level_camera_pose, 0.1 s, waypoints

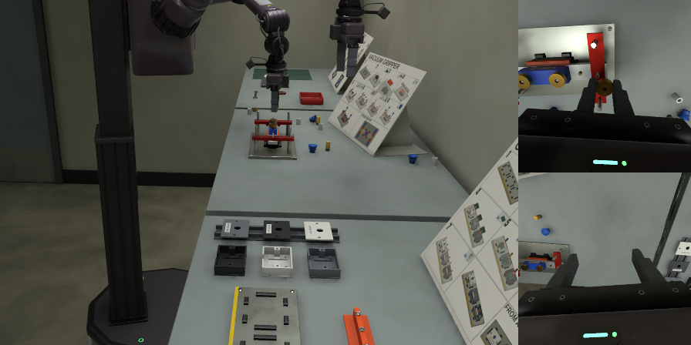R 230 235 1376, 0 100 0, 14 0 -99, 79. L 62 431 1749, 0 100 0, 16 0 99, 22. Base. Camera 1390, 1 36 93, 100 -2 0
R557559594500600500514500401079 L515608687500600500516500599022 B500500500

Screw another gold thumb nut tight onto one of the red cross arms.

R557559594499600500515500401079 L515609684500600500504500600000
